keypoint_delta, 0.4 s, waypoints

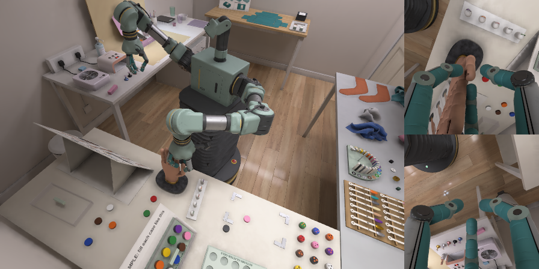R -293 522 909, 1 100 0, -99 1 -15, 28, tips 0 -22 147, 19 11 147, -19 11 146. L -40 666 449, 0 100 0, 57 0 -82, 29, tips 0 23 146, 20 -11 147, -19 -12 147. Base. Camera 844, 4 73 68, 100 -6 0

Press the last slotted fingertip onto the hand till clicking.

R500500501504500499496500498i500500500m500500500 L501433501496500505504500494t500496501i495503500m505503500 B500500500
